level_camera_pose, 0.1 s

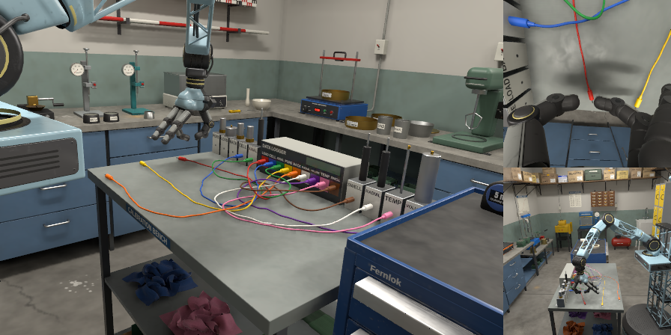R -187 309 1296, -4 100 -1, -72 -4 -69, 23, tips 0 -25 158, 30 125 157, 0 21 160, -30 125 157. Base. Camera 1242, 2 29 96, 100 -6 0
R453577574496600499428496431023t500500500i500500500m500500500r500500500 B500500500

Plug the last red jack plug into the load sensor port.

R449577575498600498444497417023
